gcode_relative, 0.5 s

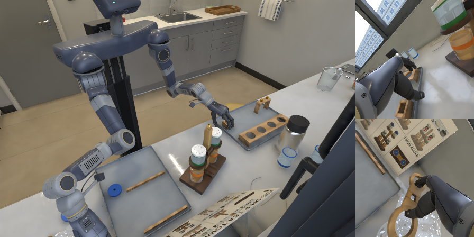R 530 -536 94, 2 -8 -100, 100 3 1, 76, tips 15 2 125, 23 93 125, 7 94 125, -10 41 57, -22 41 52. L 541 199 92, 42 -1 -91, -91 2 -42, 72, tips 15 -3 125, 24 -90 125, 6 -90 125, -10 -40 66, -22 -39 59. Base. Camera 872 -546 800, -51 58 -64, 76 65 -1

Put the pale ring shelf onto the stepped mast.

T1 G91 G1 X-50.0 Y124.8 Z18.8 A0.1 B0.2 C19.2 S61.2
T2 G91 G1 X-0.2 Y0.4 Z0.0 A0.0 B0.0 C0.0 S73.1
